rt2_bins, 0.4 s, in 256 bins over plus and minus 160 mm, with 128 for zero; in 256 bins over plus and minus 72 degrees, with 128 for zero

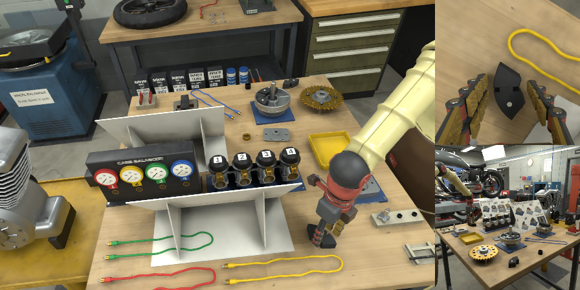R 579 406 45, 0 0 -100, 78 62 0, 58. Base. Camera 806 825 810, 9 -72 -69, -100 -5 -8

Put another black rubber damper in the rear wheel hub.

0 128 127 126 128 128 128 143 128 128 128
